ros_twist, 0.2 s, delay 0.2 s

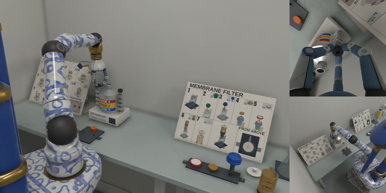R 506 311 194, 4 -1 -100, 91 41 3, 21, tips 0 -18 145, 16 8 146, -15 12 146. Base. Camera -411 -763 724, 72 58 -39, 64 -77 4

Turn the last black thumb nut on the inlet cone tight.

twist: {linear: {x: -0.005, y: -0.002, z: -0.001}, angular: {x: 0.07, y: -0.01, z: -2.04}}
gripper: {position: 0.006}
thumb: {thumb_x: 0.000, thumb_y: 0.000, thumb_z: 0.000}
index: {index_x: 0.000, index_y: 0.000, index_z: 0.000}
middle: {middle_x: 0.000, middle_y: 0.000, middle_z: 0.000}
cmd_vel: {linear: {x: 0.000, y: 0.000}, angular: {z: 0.00}}
